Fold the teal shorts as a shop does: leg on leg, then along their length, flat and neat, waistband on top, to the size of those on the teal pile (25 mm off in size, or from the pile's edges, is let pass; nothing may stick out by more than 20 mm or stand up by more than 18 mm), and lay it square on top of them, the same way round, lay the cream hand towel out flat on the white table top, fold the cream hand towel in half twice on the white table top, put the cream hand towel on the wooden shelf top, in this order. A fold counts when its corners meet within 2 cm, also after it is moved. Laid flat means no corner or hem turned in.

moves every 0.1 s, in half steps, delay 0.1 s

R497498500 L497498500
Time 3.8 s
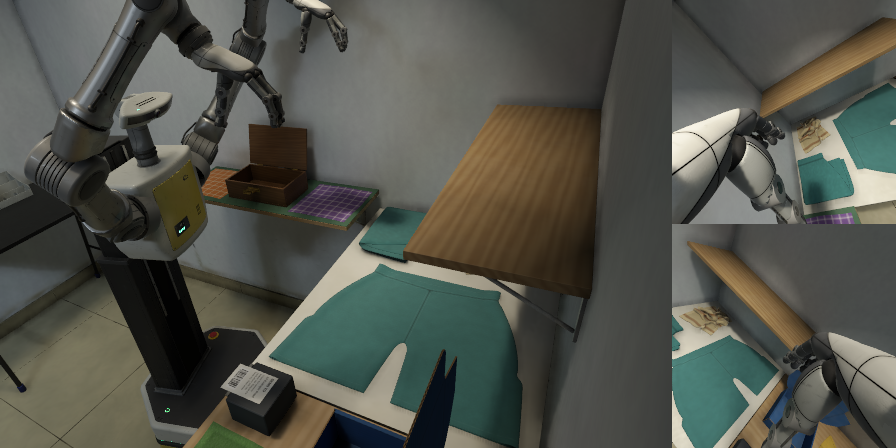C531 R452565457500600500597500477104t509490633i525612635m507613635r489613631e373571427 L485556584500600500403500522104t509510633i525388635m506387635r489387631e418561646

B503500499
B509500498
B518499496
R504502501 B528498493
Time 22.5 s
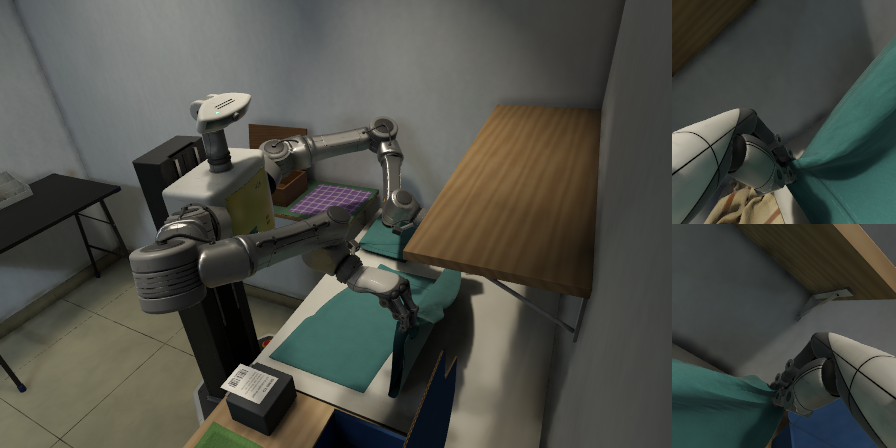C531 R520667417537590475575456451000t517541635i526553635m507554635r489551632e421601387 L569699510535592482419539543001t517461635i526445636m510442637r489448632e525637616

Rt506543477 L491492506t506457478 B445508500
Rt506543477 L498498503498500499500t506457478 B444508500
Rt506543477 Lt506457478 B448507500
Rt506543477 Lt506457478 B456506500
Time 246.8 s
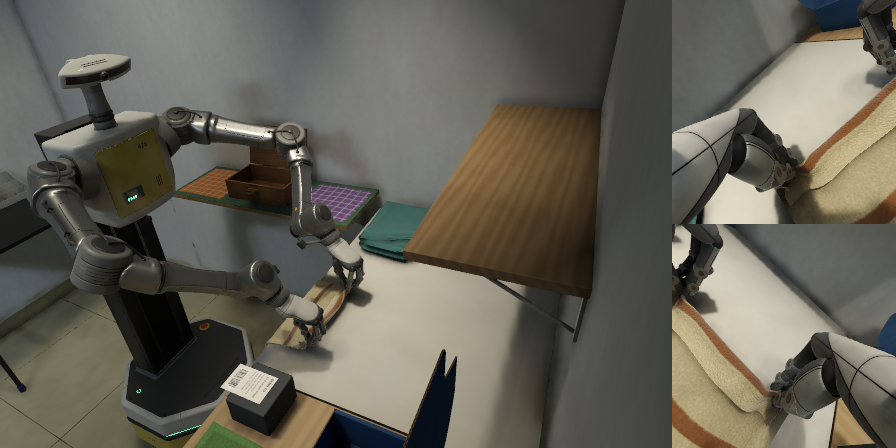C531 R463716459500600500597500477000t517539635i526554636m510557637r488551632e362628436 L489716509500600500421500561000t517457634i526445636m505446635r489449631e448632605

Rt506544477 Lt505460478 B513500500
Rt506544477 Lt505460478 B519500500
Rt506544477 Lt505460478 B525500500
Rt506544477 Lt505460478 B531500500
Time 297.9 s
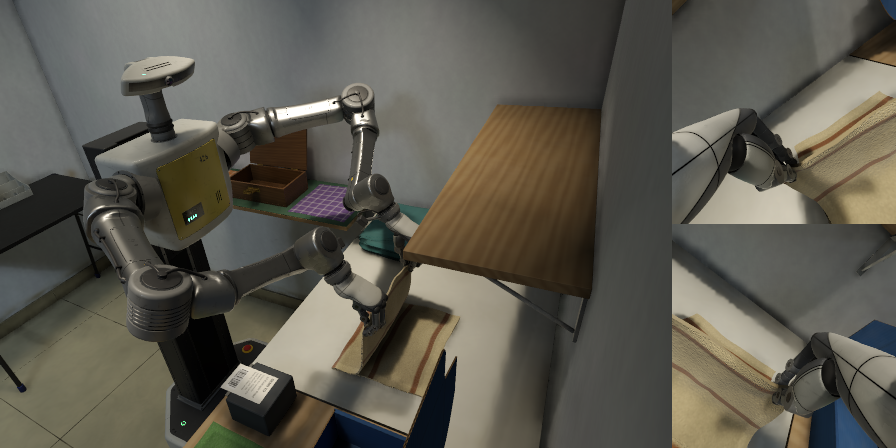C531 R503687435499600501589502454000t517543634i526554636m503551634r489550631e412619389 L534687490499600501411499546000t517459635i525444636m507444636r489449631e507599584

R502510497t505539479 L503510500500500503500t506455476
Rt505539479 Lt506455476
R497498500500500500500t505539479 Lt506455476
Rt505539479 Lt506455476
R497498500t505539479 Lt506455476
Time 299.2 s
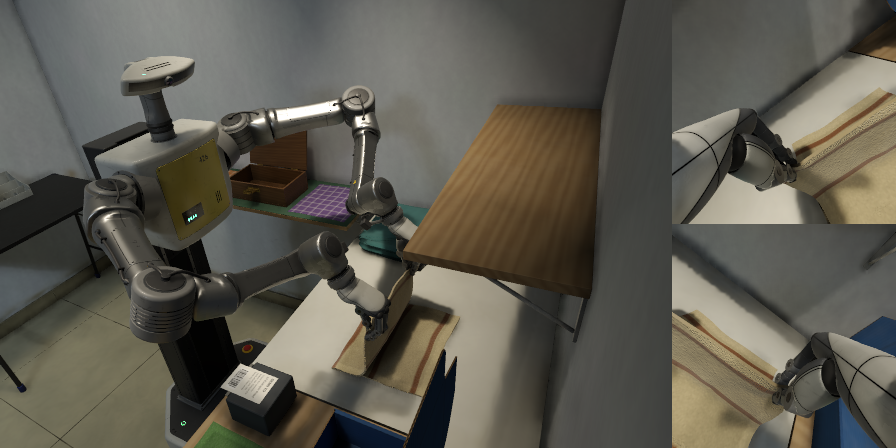C531 R504689434497600502589503454000t517543634i526554636m503551634r489550631e413620390 L535689489497600501411497546000t517459635i525444636m507444636r489449631e507601583

R508510496t505539479 L506508495502500501500t506455476
R510512493500500503500t505539479 L512512494500500503500t506455476
R514516491502500504500t505539479 L515516493502500504500t506455476
R517518490502500504500t505539479 L516518492502500504500t506455476
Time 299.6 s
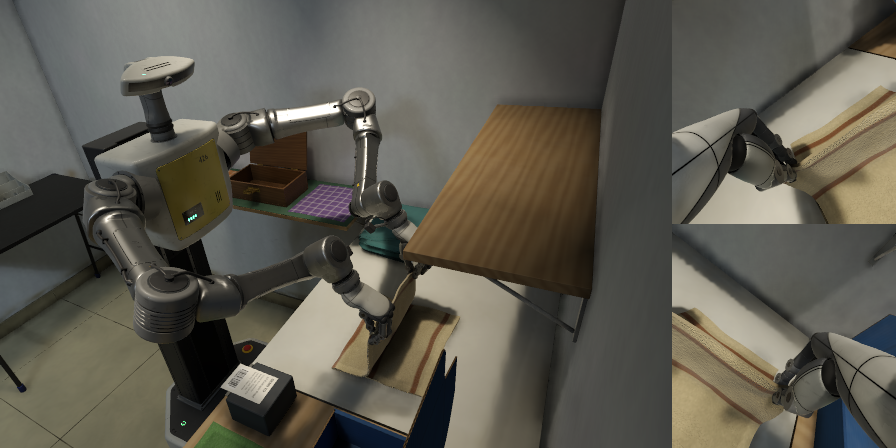C531 R506692433495600503589506454000t517543634i526554636m503551634r489550631e414621391 L537692488495600502411494546000t517459635i525444636m507444636r489449631e508602581

R517520490502500504500t505539479 L515520489502500504500t506455476
R517518490502500504500t505539479 L517520490502500504500t506455476
R516520492502500504500t505539479 L517520490504500505500t506455476
R517520490502500504500t505539479 L517518490t506455476e501508471
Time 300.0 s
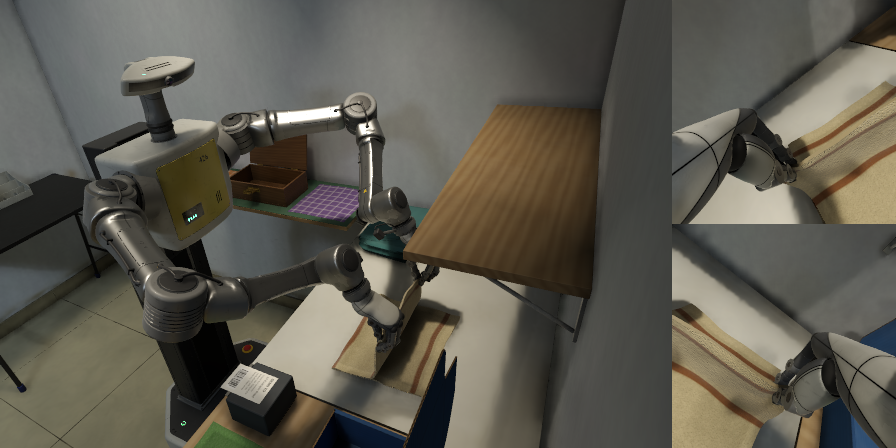C531 R510697431491600505588510454000t517543634i526554636m503551634r489550631e417623393 L541697486491600504412490546000t517459635i525445636m507444636r489449631e508605576

R517520490502500504500t505539479 L517518490502500504500t506455476
R516518492502500504500t505539479 L516518492502500504500t506455476
R514520491502500504500t505539479 L516520492502500504500t506455476
R517520490502500504500t505539479e517506517 L514520491502500504500t506455476
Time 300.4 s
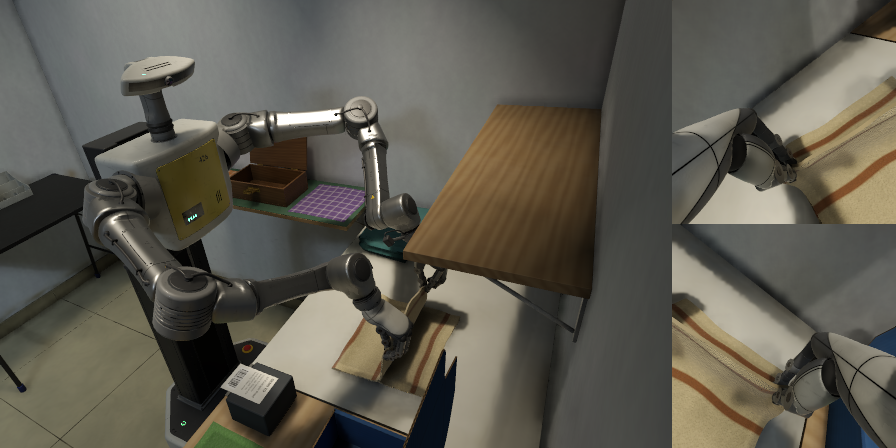C531 R514701429488599506588514455000t517543634i526554636m503551634r489550631e420625396 L545701484488599506412486546000t517459635i525445636m507444636r489449631e508606571

R517520490502500504500t505539479 L514520491t506455476
R517520490502500504500t505539479 L516520492503500502500t506455476
R515520493t505539479 L516520492502500504500t506455476
R514520491500502503500t505539479 L514520491502500504500t506455476
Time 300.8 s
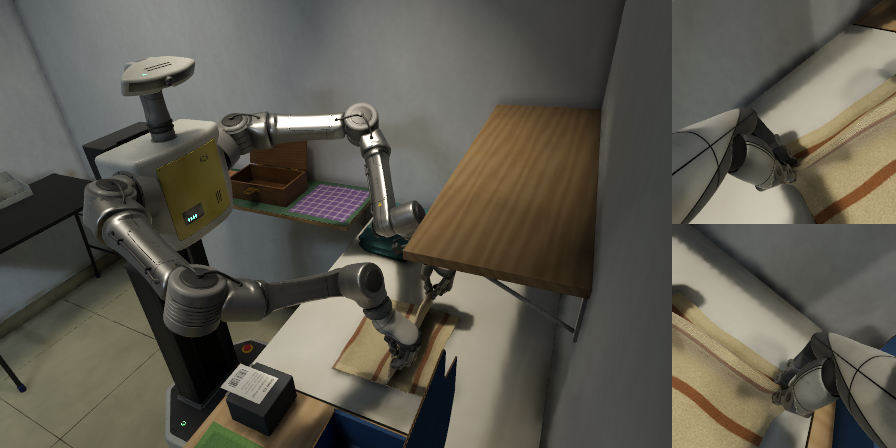C531 R518706427484598508588518455000t517543634i526554636m503551634r489550631e423627399 L549706482485598508413483546000t517459635i525445636m507444636r489449631e508610566

R514522491502500504500t505539479 L516520492t506455476
R516522492502500504500t505539479 L516520492503500502500t506455476
R516520492t505539479 L516522492502500504500t506455476
R516520492500500503500t505539479 L514522491502500504500t506455476
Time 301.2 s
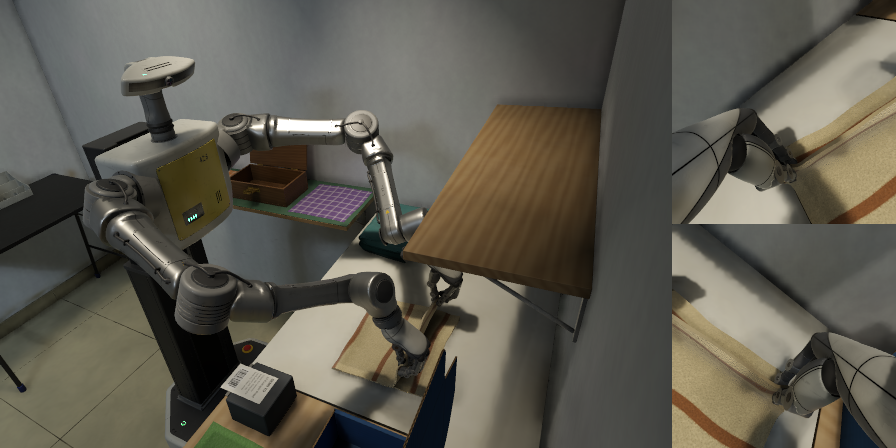C531 R522711425481598510587521455000t517543634i526554636m503551634r489550631e426630403 L552711480482598510413479545000t517459635i525445636m507444636r489449631e508613561

R514520491502500504500t505539479 L514520491t506455476
R516520492t505539479 L516518492502500501500t506455476
R516520492502500501500t505539479 L516520492500500503500t506455476e490522459
R514520491500500503500t505539479 L516520492500500503500t506455476e489528460
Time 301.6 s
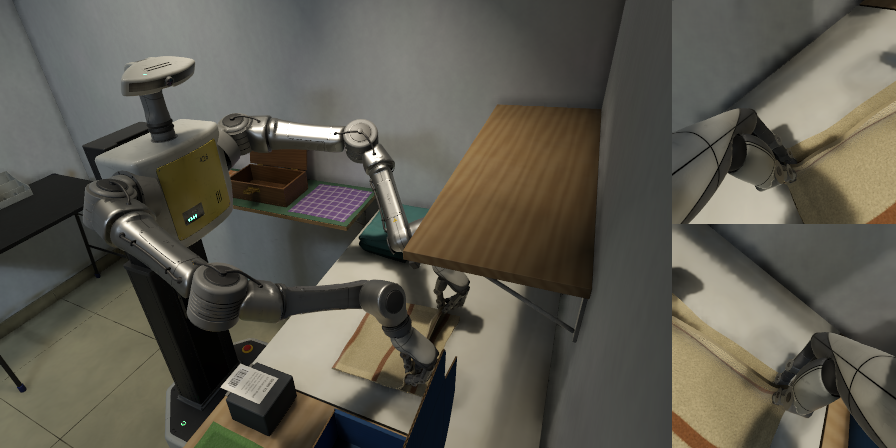C531 R526716423479597511586524455000t517543634i526554636m503551634r489550631e430633408 L556716478479597511414477545000t517459635i525445636m507444636r489449631e507618555

R513518492500500503500t505539479 L514516491502500501500t506455476
R512514494t505539479 L511516495t506455476
R508510496500500500500t505539479 L508510496502500501500t506455476
R505506496t505539479 L502506497t506455476
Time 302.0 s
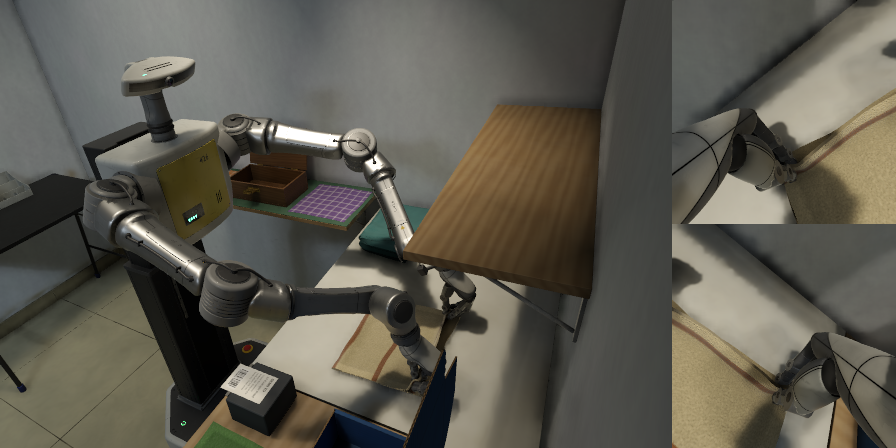C531 R529720421477597512586526456000t517543634i526554636m503551634r489550631e433636414 L560720476477597512414475545000t517459635i525445636m507444636r489449631e505623549

R501502498t505539479 L498502499t506455476
Rt505539479 Lt506455476
Rt505539479 Lt506455476
Rt505539479 Lt506455476
Rt505539479 Lt506455476
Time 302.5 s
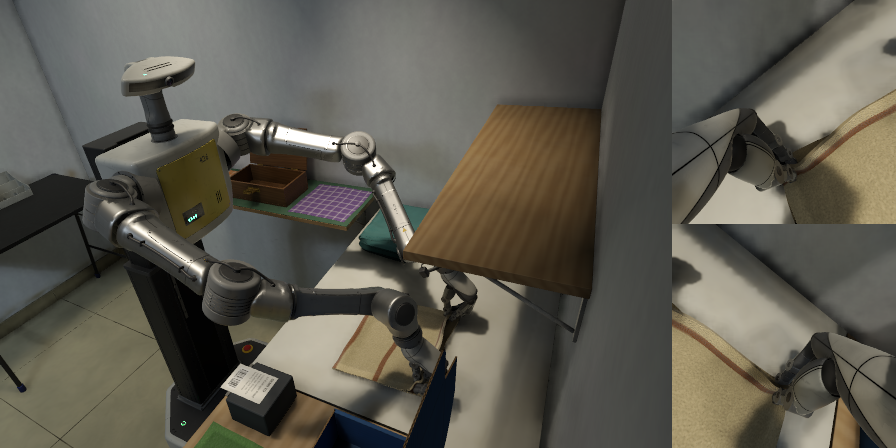C531 R530721421477597512586526456000t517543634i526554636m503551634r489550631e434637415 L560721476477597512414474544000t517459635i525445636m507444636r489449631e504624547

Rt505539479 Lt506455476
Rt505539479 Lt506455476
Rt505539479 Lt506455476
Rt505539479 Lt506455476
Rt505539479 Lt506455476
Rt505539479 Lt506455476
Rt505539479 Lt506455476
R497496500t504535482i493479489m503492495r500504501 L499496502t505459479i494522489m499511493r500497501
R497492500t501515492i497497497m504506499r500512502 L500494500t502481491i498504497m499497498r500491501
R500490500t497487499i500520501m503524501r499530503 L500492500t498510498i501482500m500479500r500471502
R501490498t496474501i500527500m500533502r500527500 L500490500t496525499i500475500m499475500r500472500
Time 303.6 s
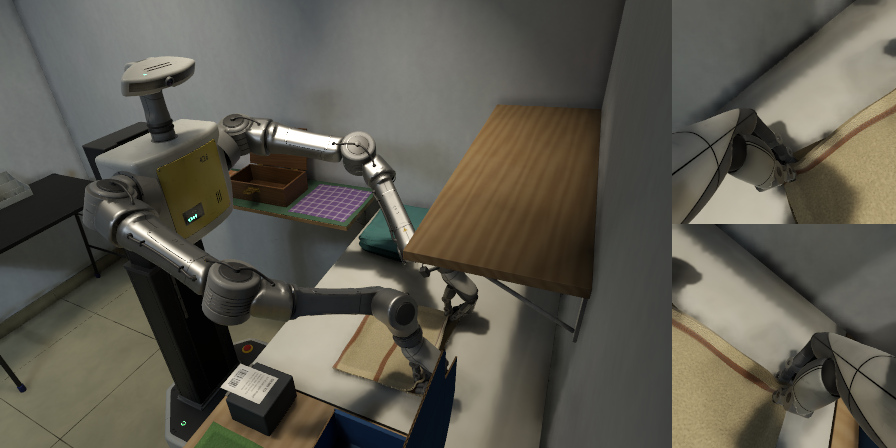C531 R530721421477597512586526456000t518545633i526557636m507555634r489557632e434637415 L561721475477597512414474544000t517458635i526442636m507441635r489444632e504624547

R500490500t495469502i499525499m500528501 L500488500t495529500i499477499m500478500r500479499
R497490500t497482501i499515499m500513499r501509498 L500488500t497518500i499484499r500490498
R497490500t499495500i499505499m500502499r500505499 L497490500t499505500i499494499
R498490499m500499500 L497490500
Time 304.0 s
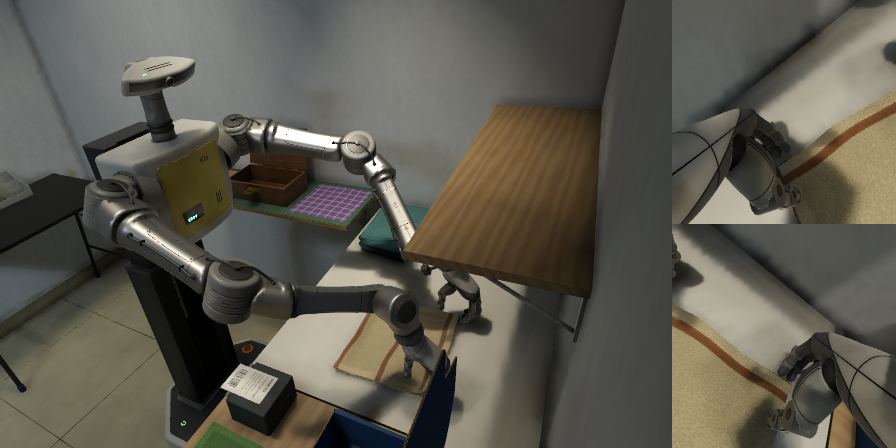C531 R530719420477597512586526456052t513516634i525584635m507585635r489582632e434636415 L561719475477597512414474545051t513483634i525416635m507416635r489417631e504624547

R497488500i500499500 L497490500t500499500i500501500m500501500
R497490500t500501500m500499500 L497490500m500501500
R497490500 L497488500
R497490500 L497488500
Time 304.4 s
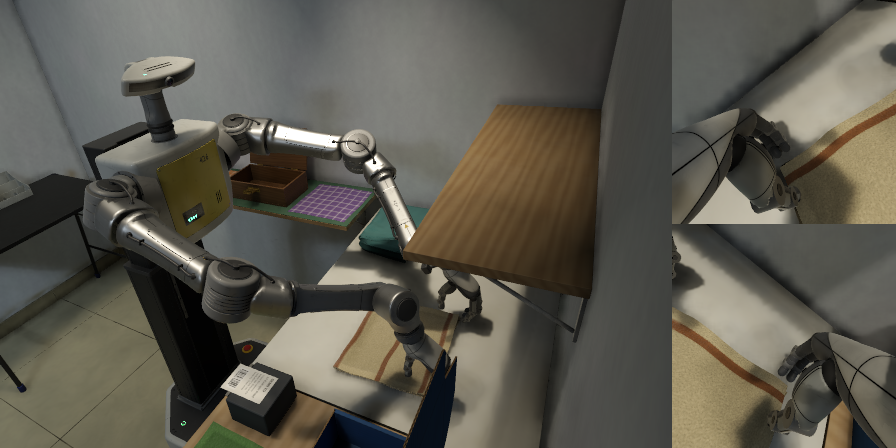C531 R531717420477597512586525456050t513518634i525584635m507584635r488584631e434635415 L561718475477597512414474544050t513482634i525417635m507416635r489415631e504623547

R497490500 L497488500
R496490502 L497490500
R496488502 L498490503
R497488500 L498488503
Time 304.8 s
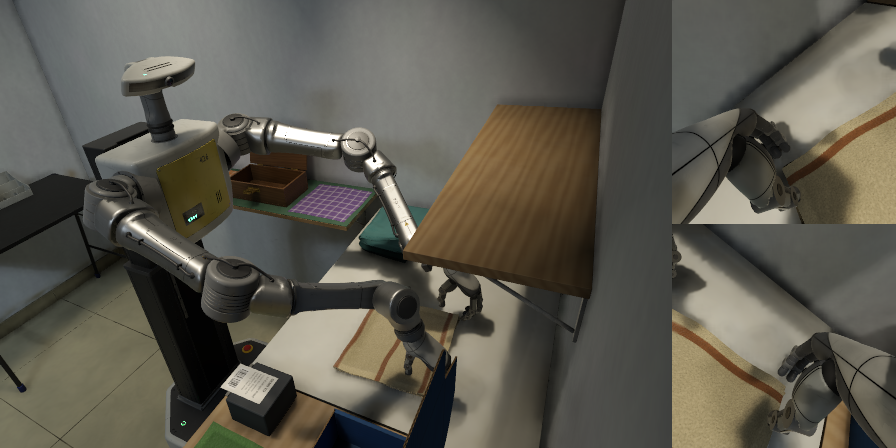C531 R531716420477597512586526456050t513518634i525584635m507584635r488584631e434634414 L562716475477597512414474545050t513482634i525417635m507417635r489415631e504622547

R499490502e507494510 L497488500
R499490502 L497490500
R497490500 L496492502
hold
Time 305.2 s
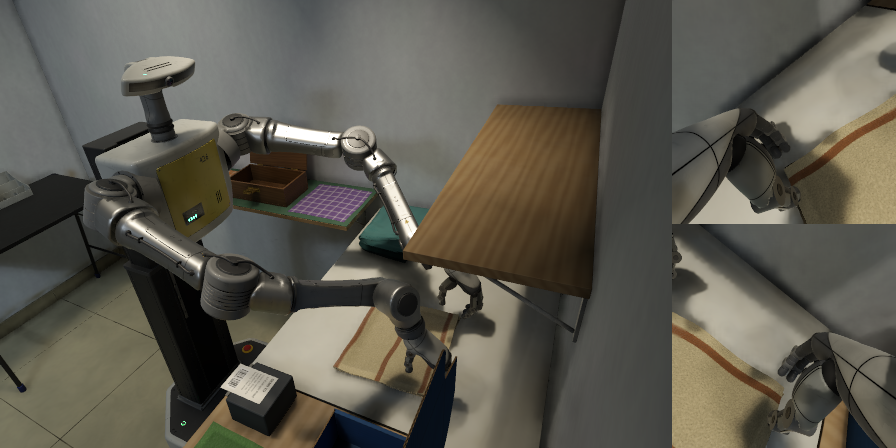C531 R531714420477597512586526456050t513518634i525584635m507584635r488584631e434632414 L562714475477597512414474545050t513482634i525417635m507417635r489415631e505620548

L496496502
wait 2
R486496509500506500500 L493498503500506500500
R476496520500510500500 L490498503498514499500
R462498529500516500500 L485496504498522499500
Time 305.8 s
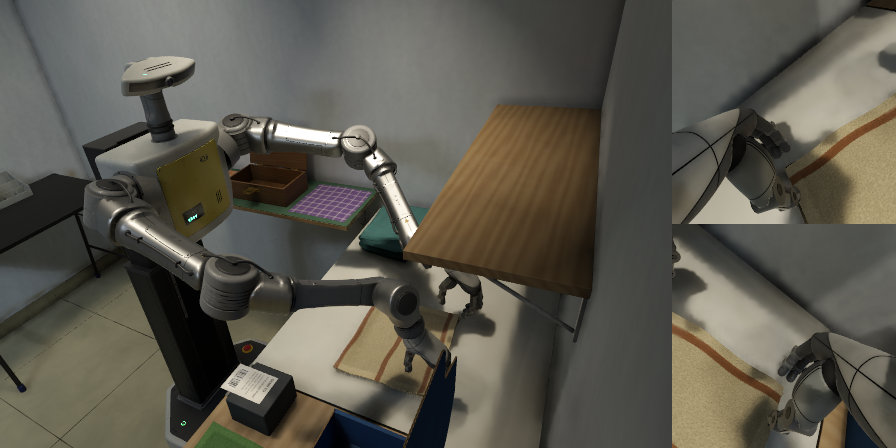C531 R530714421477597512585526454050t513518634i525584635m507584635r488584631e434632413 L562714475477597512415474546050t513482634i525417635m507417635r489415631e505620548

R453498538498522499500 L482496504498528499500e501496506
R444498543498526499500 L480498508498534499500e502498511
R441498548500526500500 L478498506498538499500
R441500548500526500500e491504489 L478498506498538499500
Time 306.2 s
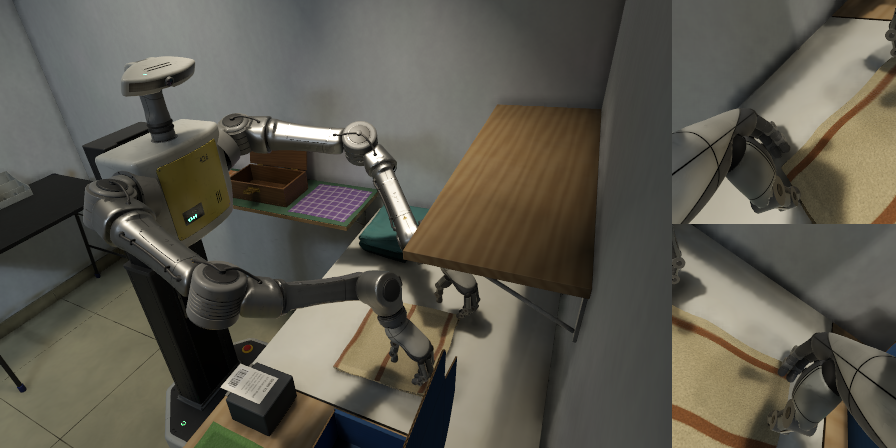C531 R521713428481597514578524442050t513518634i525584635m507584635r488584631e429631407 L559714476481597516426475562050t513482634i525417635m507417635r489415631e506618552

R443500548500526500500 L481498506497536498500
R447500546500526500500 L481498506498534499500
R451500541499524502500 L483498507498532499500
R454500536499522502500 L482498504498530499500
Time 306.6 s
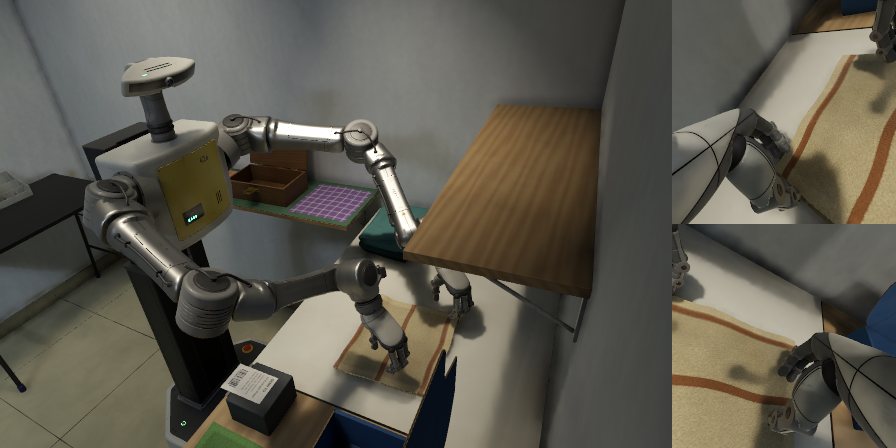C531 R510714438485597517565523427050t513518634i525584635m507584635r488584631e426633403 L555714477487597519445477581050t513482634i525417635m507417635r489415631e507619556

R457500536500520500500 L485500504497526500500
R461500534500518500500e501510506 L485500504499524502500
R463500530499516502500e504506508 L486500505500522500500
R469502527499514502500e504508508 L488498503498520499500
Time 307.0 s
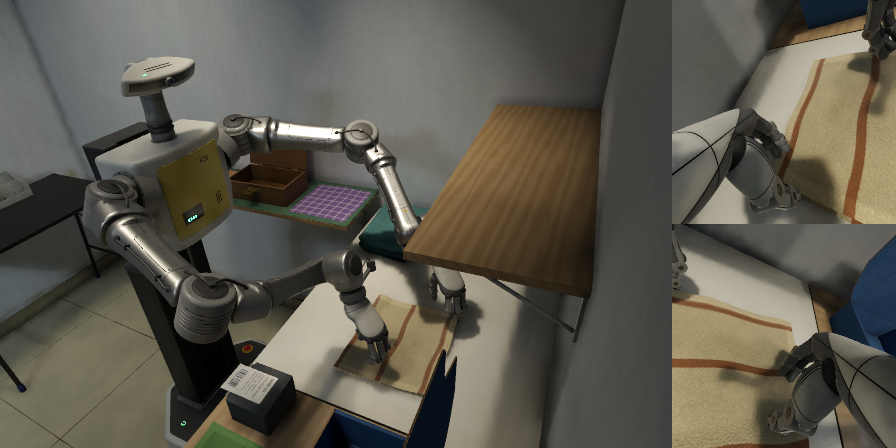C531 R501714446489598518553522418050t513518634i525584635m507584635r488584631e425635403 L553714478491598520463478590050t513482634i525417635m507417635r489415631e507620559

R471502523500512500500e503512507 L489500505498518499500
R475502521500510500500e503510507 L489500505500514500500
R477502518500508500500 L490500503500512500500
R482502514500508500500 L492502501500510500500
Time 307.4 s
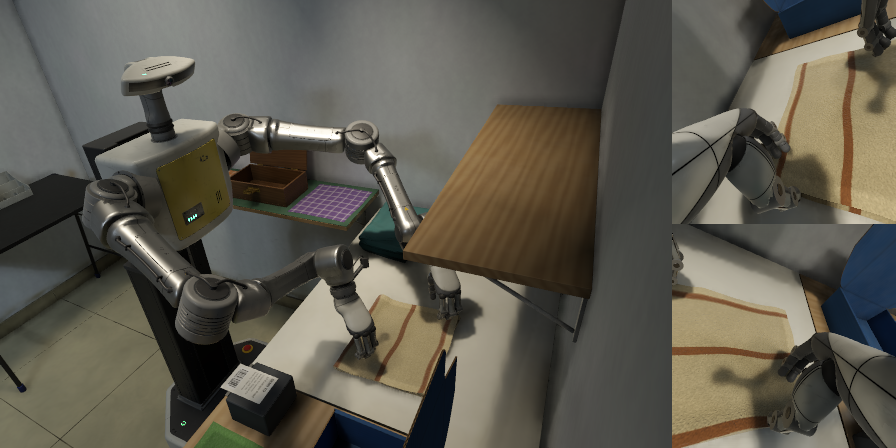C531 R495714451491598519545521413050t513518634i525584635m507584635r488584631e425637404 L551715479495598520475479595050t513482634i525417635m507417635r489415631e507621560

R485502511500506500500 L493502503500508500500
R490502507500504500500 L493502503
R493504503 L496504502500502500500
R496514502 L497512500500502500500
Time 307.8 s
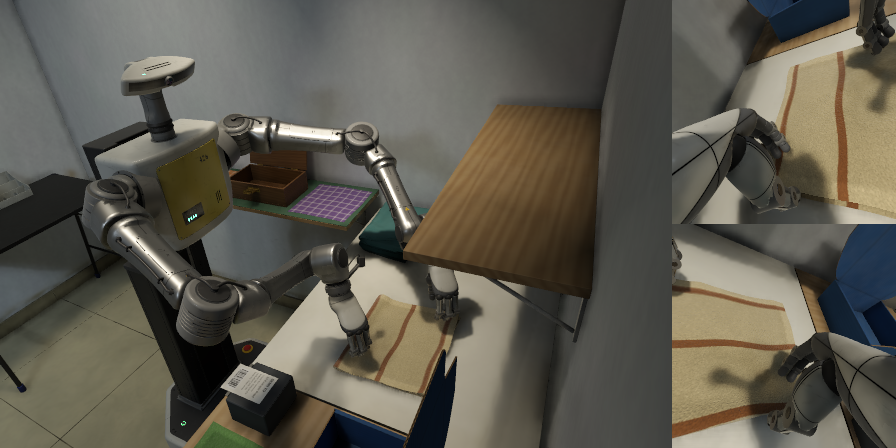C531 R492715453492598519541521411050t513518634i525584635m507584635r488584631e424638405 L550716479496598520481479596050t513482634i525417635m507417635r489415631e507622560

R497524500 L497522500
R497526500 L496524499
R497520500 L496520499
R499510502 L497508500
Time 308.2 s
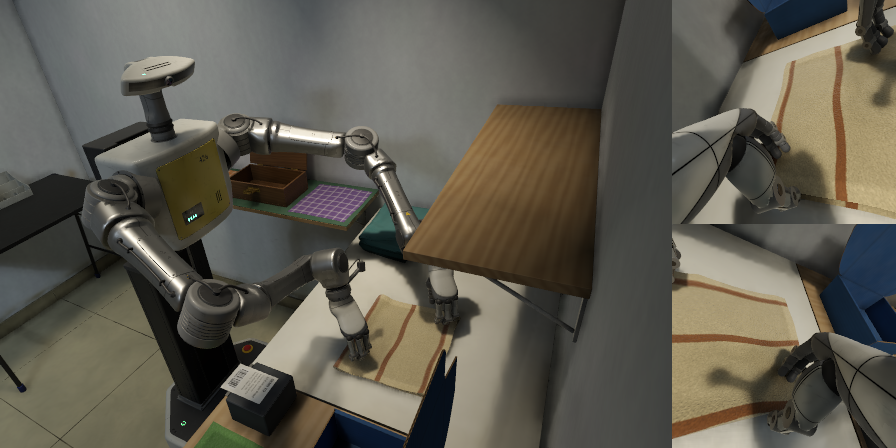C531 R492720453491598519541521411050t513518634i525584635m507584635r488584631e424641406 L550720479496598520482479596050t513482634i525417635m507417635r489415631e506626559

L496500502
Lm500499500
Li500499500
hold
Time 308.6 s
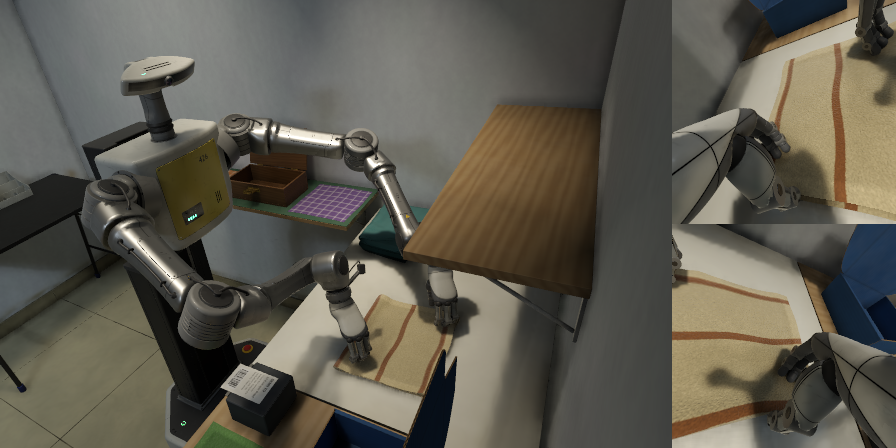C531 R492721453492598519541521411049t513518634i525583635m507584635r488584631e424642406 L550721479496598520482479596049t513482634i525417635m506417635r489416631e506627559

hold
Li500499501m500499501
R500500500
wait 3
R499498492500492500500i500501500m500501500 L491500509501492498500e500490503
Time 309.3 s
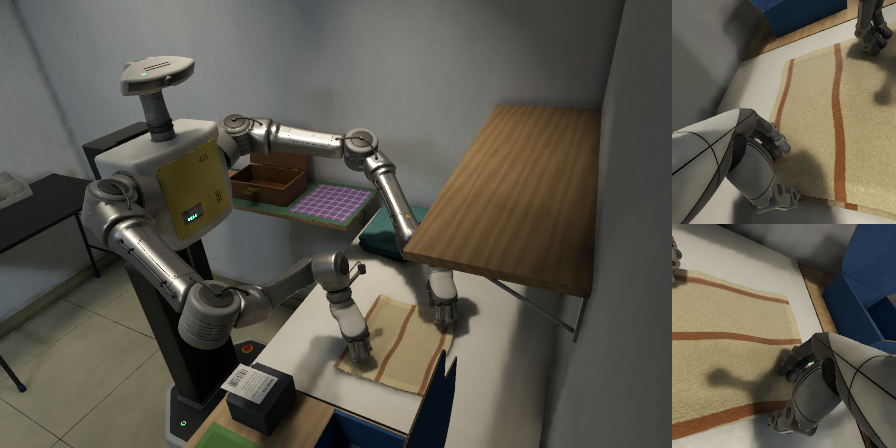C531 R492721453492598519541521411049t513518634i525583635m507583635r488584631e424642406 L550721479496598520482479596050t513482634i525417636m506416636r489415631e506627559

R499498484500484500500 L483500517501482498500e505480514
R500498480500480500500 L478500524500478500500e505482524
R502498480500478500500 L477500525500478500500i500500499e505482521
R504498481500478500500 L476500522500480500500e504490518
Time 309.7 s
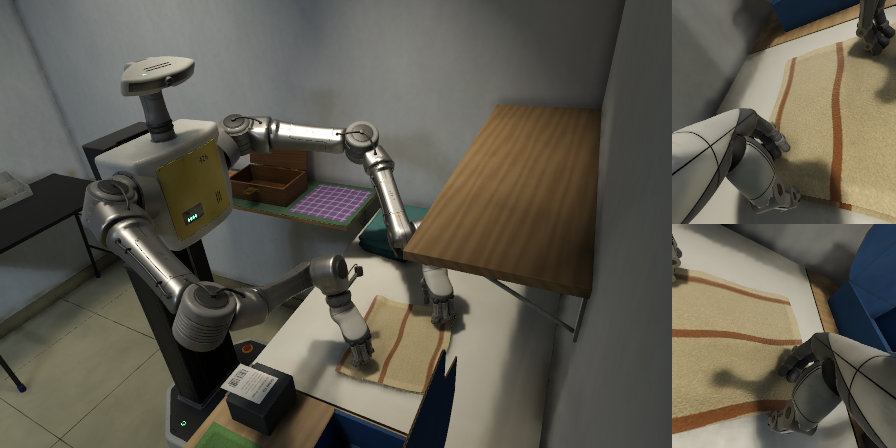C531 R492721450489598518551521417049t513518634i525583635m507584635r488584631e423641404 L547721482494598519470480593050t513482634i525416636m506416636r489415631e507622563

R504498481500480500500 L475500521502480501500
R504500481500480500500 L475500521502478501500m500500499
R504500481500478500500 L473500520500478500500
R506498482501478498500i500501501e494486488 L473500520500478500500
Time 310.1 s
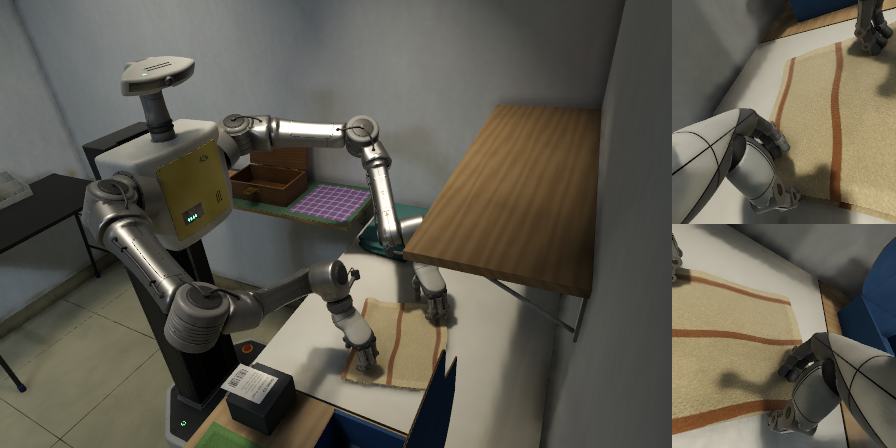C531 R494721446486598516564521426049t513518634i525583635m507584635r488584631e421638401 L542721486491598519456479588050t513482634i525416635m506416635r489415631e508620569

R507498483501480498500 L474500519500478500500
R507498483500480500500 L473500517500478500500m500501500
R507498483498480499500 L472500515500480500500i500501500
R509498484500480497500i500501500m499501501 L472500515502480501500
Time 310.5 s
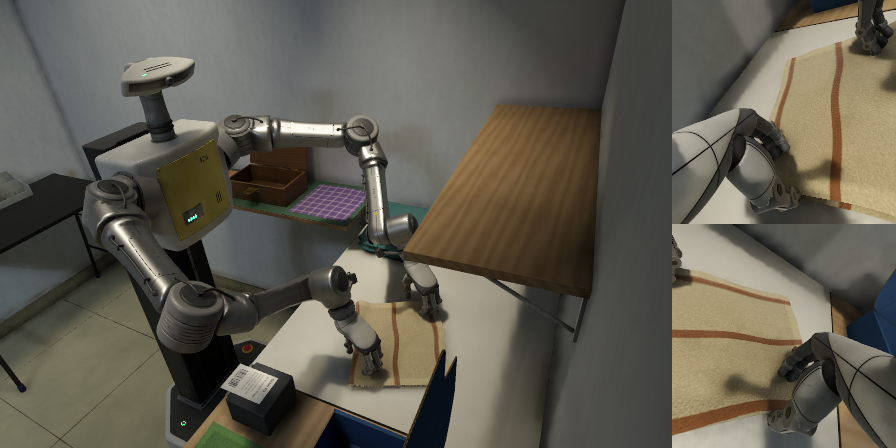C531 R495721442484598513574521437049t513518634i525583636m507584635r488584631e419635398 L537721490489598516443480579050t513482634i525416635m506416635r489415631e508622576

R511500485501480498500 L472500515502480501500i500501501m500501501
R511500485500480500500 L472498512500480500500i500501501
R509498487500478500500i500501499m500501500 L472500512500478500500
R511498488500478500500 L472500512500478500500e498508506
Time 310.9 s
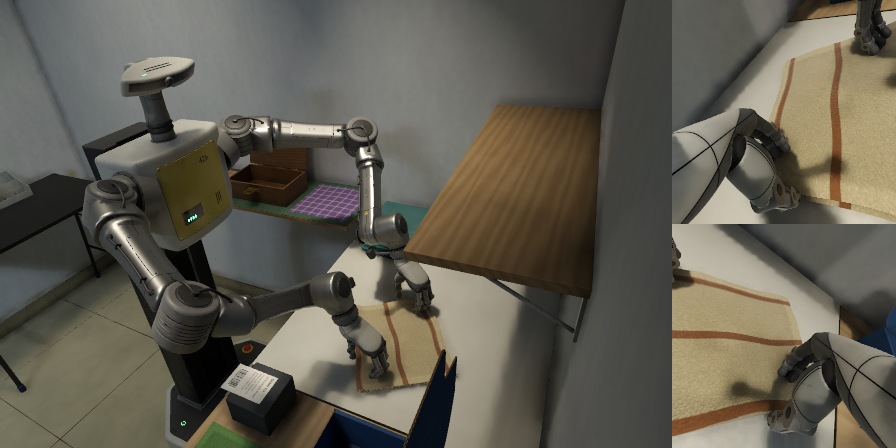C531 R498721439482598511583521449049t513518634i525583636m506584636r488584631e418634397 L531721492486598515431480570050t513482634i525416636m506417636r489415631e507625581

R512500487500480500500m501501500 L470500511500480503500
R512500487500480500500 L471500509500480503500
R513498489501480498500i501501500 L473500507500480500500
R506498495501488498500 L482500504i500501499m500499499
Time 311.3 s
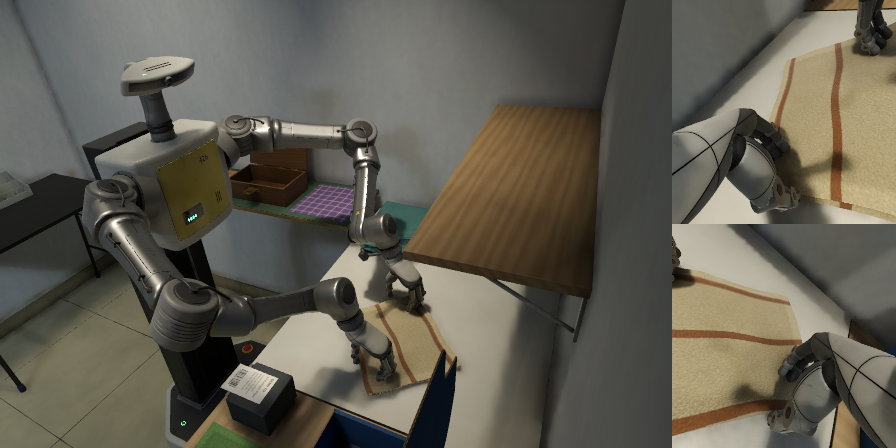C531 R501721436480598508590521463050t513518634i525584635m507584635r488584631e418632396 L526721494483598512421480558050t513482634i525416636m506417636r489415631e506626583

R501498498
L497500500502500501500
hold
Ri500501501 Lm500500501
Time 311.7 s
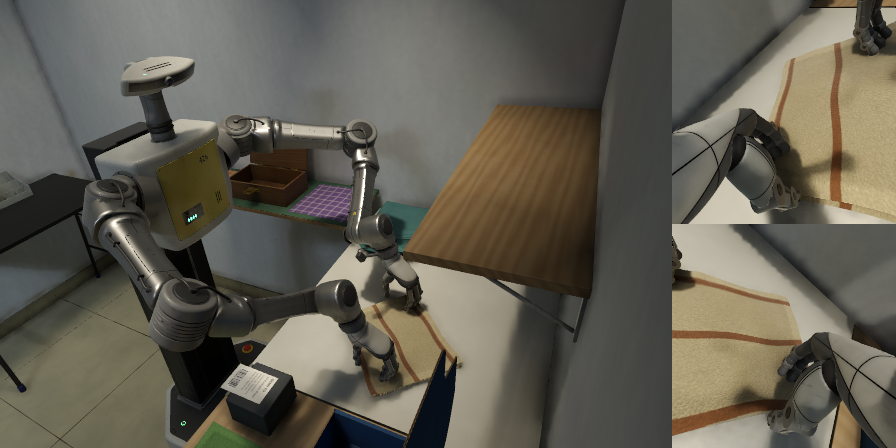C531 R502721435481598507592521466050t513518634i525584635m507584635r488584631e417632396 L524721494483598512419480555050t513482634i525417635m506416635r489415631e506628584

Ri499501501
Li501500500
R501498498500494500500i499500500e511494505 L490500503500494500500
R509500494500486500500 L479500505500486500500
R514498491500480500500m499500500 L471500506500480500500
R513500492500480500500 L470500503500480500500
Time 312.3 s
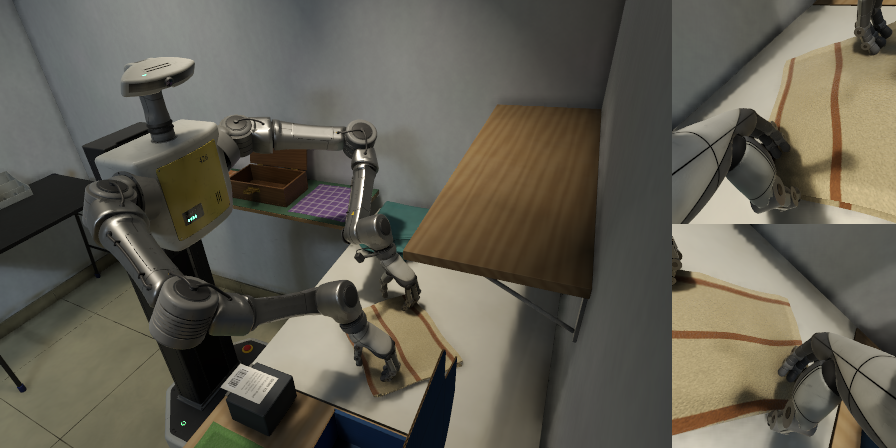C531 R503721435480598506593521470050t513518634i524584636m507584636r488584631e418630396 L523721495483598511417480551050t513482634i526416635m506416636r489415631e506628584

R515498493500482500500 L473500503502480501500i499500501
R514498495500482500500i501501500 L473500503502482501500
R514498495500482500500m501500500 L472500502500482500500
R514500495500482500500 L472500502500482500500i500501500
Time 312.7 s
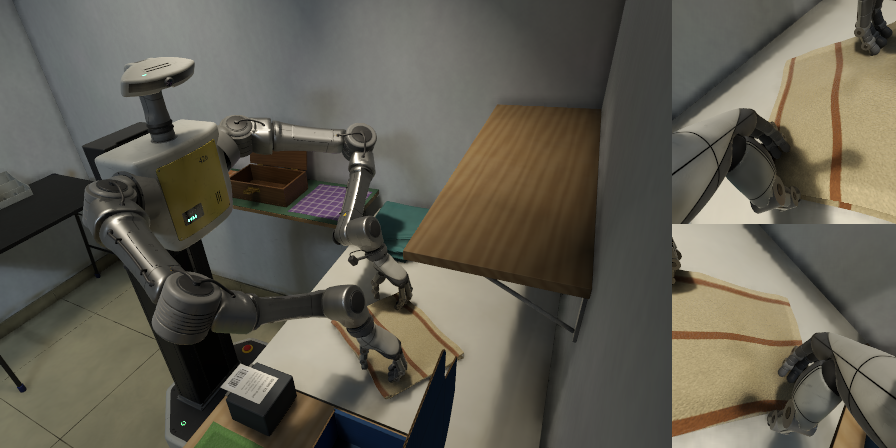C531 R506721433479598503596521484049t513518634i524583636m506583635r488584631e420629397 L517721495481598508410479539050t513482634i525416636m506416636r489415631e506631584

R515500496500480500500m501501500 L474500501500480500500
R515498496500480500500 L474500499500480500500e499508484
R517498497500480497500 L471500499502480501500
R521498498500476497500 L465500497502476501500
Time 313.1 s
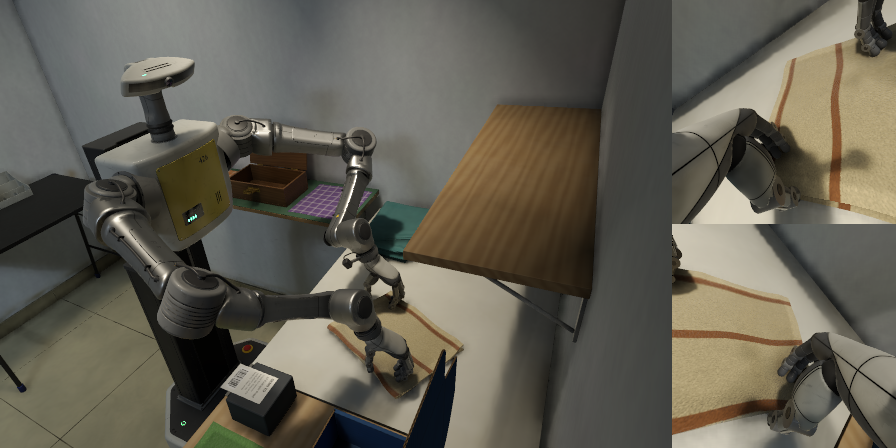C531 R509721432479598501598521499049t513518634i525583636m507583635r488584631e422627399 L512721495481598505405480525050t513482634i525416636m506416636r489415631e505634583

R520498500500476500500 L465500497502476501500i500501499
R519498501500480500500 L469500495500478500500m500500499
R518498503500480500500e527494524 L470500493500478500500
R520498502500476500500e529496528 L469498492500476500500
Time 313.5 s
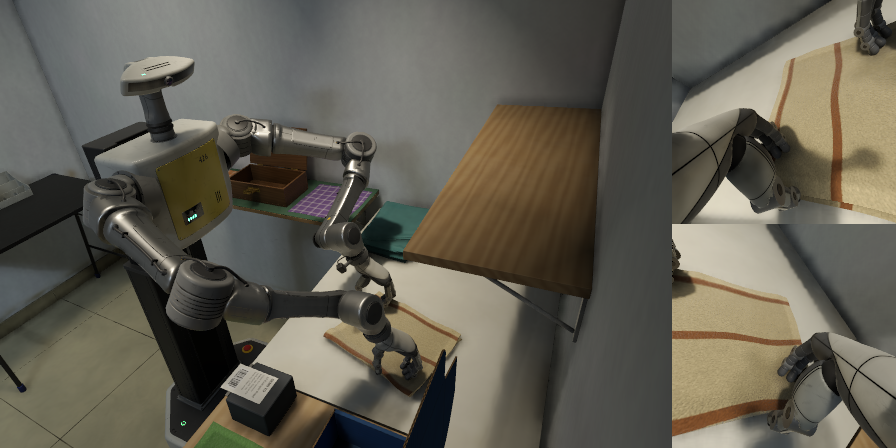C531 R514721432479598497597521515049t513518634i525583636m507584635r488584631e426626402 L505721494480598502402480509050t513482634i525417635m506416635r489415631e504637579

R522498504498474499500m499501500e526502529 L467498491502476501500
R519498504498478499500e525508528 L471500492502478501500
R516498504500480500500i499501500 L475500490500480500500
R514498505500482500500 L477498491500482500500m500500501
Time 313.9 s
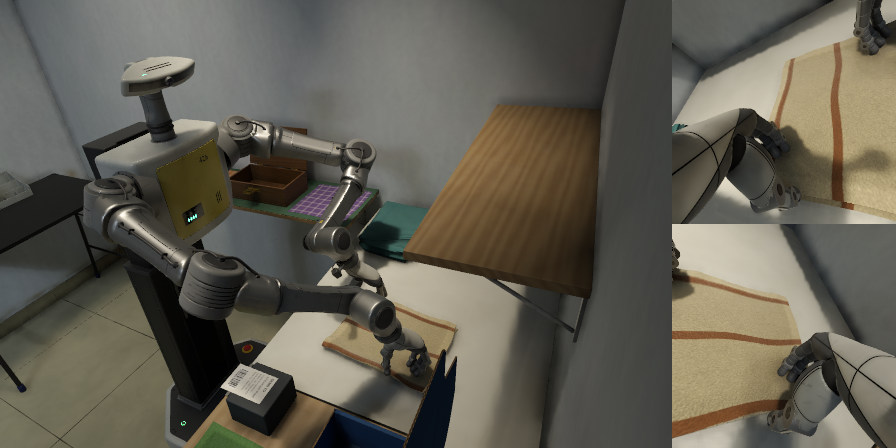C531 R519721432480598493593521532050t513518634i525583636m506584635r488584631e430624407 L499721492480598498402480492050t513482634i525417635m506416635r489415631e504641574

R511498505500484500500 L479500492500484500500i500500501
R508498506500488500500 L485500494500488500500
R504498505500492500500 L489500495500492500500
Rm501500501
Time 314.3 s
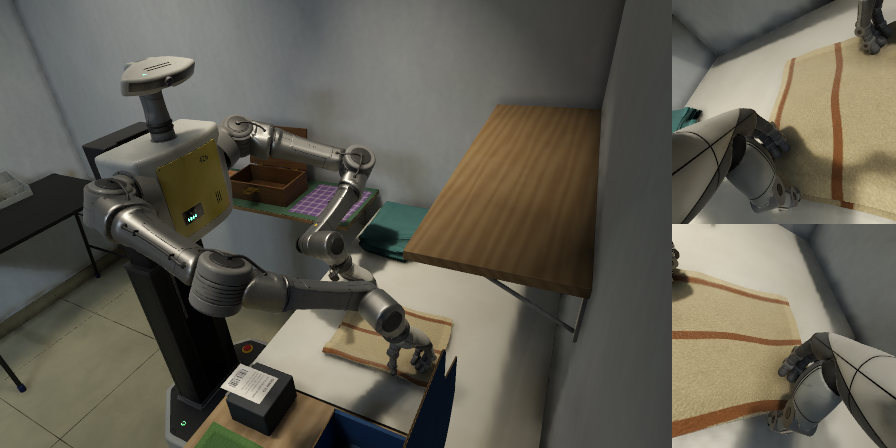C531 R522721433481598492588521543050t513518634i524583635m506584635r488584631e433627410 L495721490480598496404480480050t513482634i525416636m506416635r489415631e502644571

Ri501502500
R497500500
Lm500501500
hold
R497492500i500501500 L499494502i500500499
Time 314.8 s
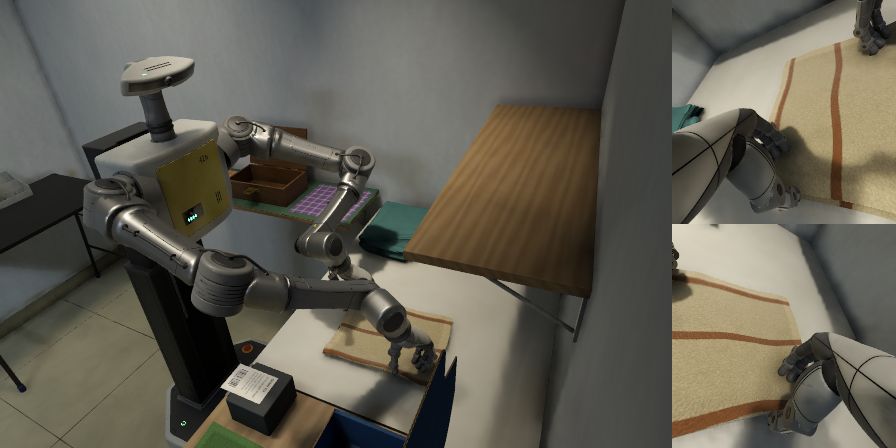C531 R523721433481598491587521544050t513518634i525584635m507584636r488584631e433627411 L495721490481598496404480478050t513482634i525416636m506416635r489415631e502645570

R497484500 L499484502e506486499
R497476500m500500499 L497476500
R496470502i500499500 L498472499
R493474503498502499500 L499478502502502501500m500499500
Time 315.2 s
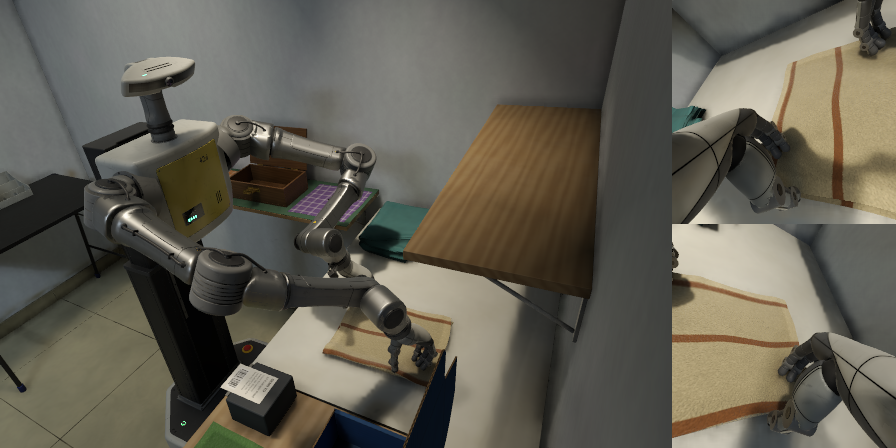C531 R523718433481598491587521544050t513518634i525585635m507584635r488584631e433625410 L495718490480598495404480478049t513482634i525416635m506417635r489415631e503642570

R485486507498506499500e501484496 L499488504500506500500
R476496510500510500500e494484491 L498496506500512500500
R466498517501516498500e490484483 L499498509500516500500
R453500521501520498500 L500498510500520500500
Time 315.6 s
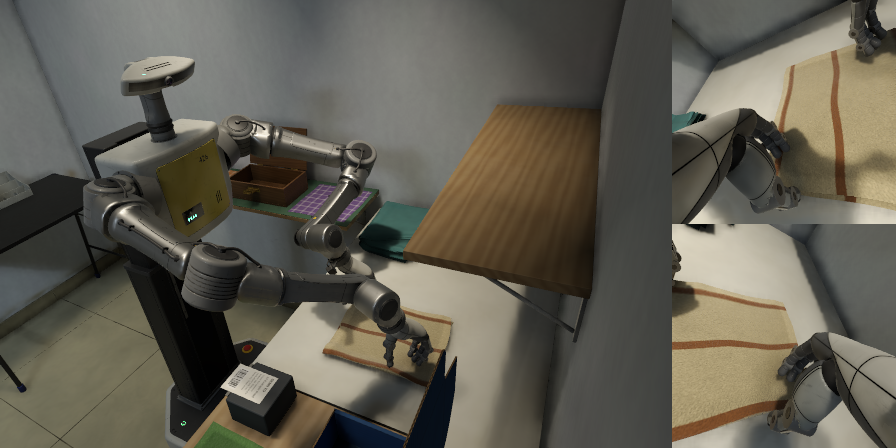C531 R519716435481598492590521539050t513518634i525584635m507584635r488584631e432621407 L495716491480598497403480484050t513482634i525416635m506416635r489415631e504640571

R442498525500524500500 L498498513498526499500
R435498529500528500500 L497498515500530497500
R429500533501532498500 L499498519500532497500
R427500533501534498500 L500498517498534499500e503478530
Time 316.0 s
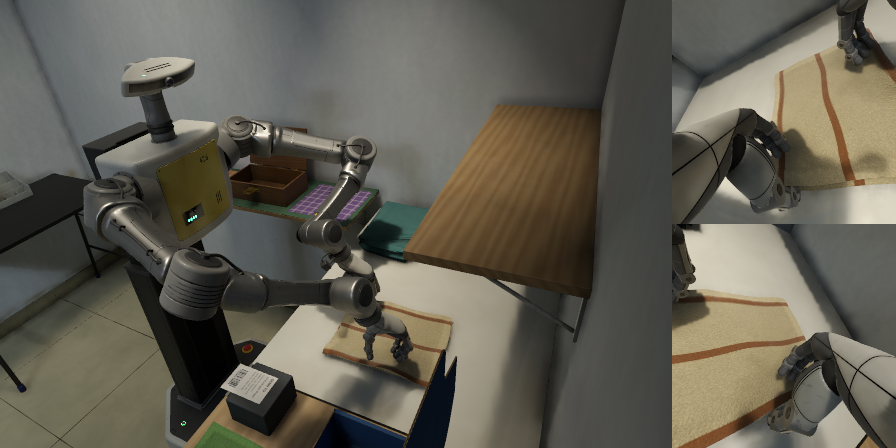C531 R507716440481598495596520521050t513518634i525584635m507584635r488584631e425618400 L495716494481598501402481504050t513482634i525416635m506416635r489415631e504638576

R427500533503534500500 L500500517500536500500
R427500533502534501500 L500498517500536500500
R428502535500534500500 L497498518498536499500
R431500531500532500500e478528489 L499498519498534499500
